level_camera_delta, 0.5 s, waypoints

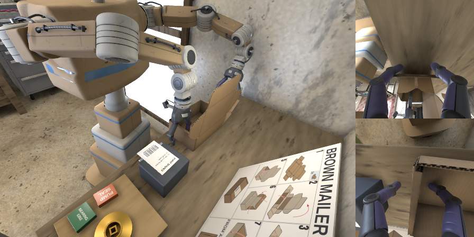R 40 494 454, 1 99 -16, 64 12 76, 60, tips 0 -39 146, 0 38 146. L 271 460 721, -26 89 -37, 82 0 -58, 61, tips 0 44 146, 0 -33 147. Base. Camera 1357, 4 65 76, 100 -7 0

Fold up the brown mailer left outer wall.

R496512500497500502520t500499500i500521501 L460450460500500500481t500482499i500506499 B500500500
